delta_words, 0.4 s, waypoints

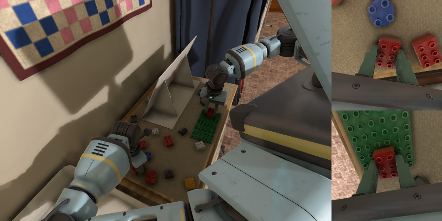R 179 626 635, 0 100 1, -91 0 42, 30. L -151 637 357, 0 100 0, 62 0 -78, 30. Base. Camera 668, -5 69 72, 100 7 0

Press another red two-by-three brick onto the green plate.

R down 18 away 1 tipaway 0 close 30 L left 1 away 1 tipaway 0 close 30 B500500500
